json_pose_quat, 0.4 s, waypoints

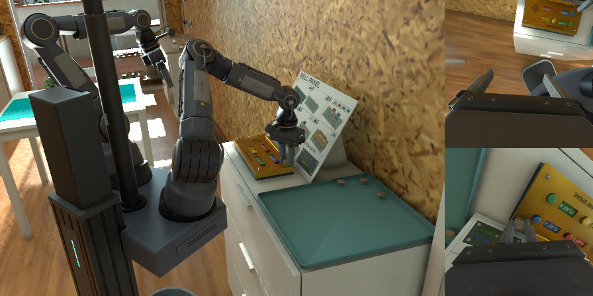R 468 -212 864, 0 0 -100, 1 100 0, 22. L 336 212 1123, 27 -15 -95, -50 -86 0, 110. Base. Camera -556 -875 1493, 66 62 -43, 66 -75 -7
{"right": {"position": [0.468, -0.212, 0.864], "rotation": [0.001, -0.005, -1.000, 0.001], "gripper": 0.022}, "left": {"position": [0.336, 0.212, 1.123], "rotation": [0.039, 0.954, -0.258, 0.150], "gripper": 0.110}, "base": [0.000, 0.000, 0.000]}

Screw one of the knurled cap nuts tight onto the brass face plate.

{"right": {"position": [0.467, -0.211, 0.864], "rotation": [0.001, -0.123, -0.992, 0.001], "gripper": 0.037}, "base": [0.000, 0.000, 0.001]}
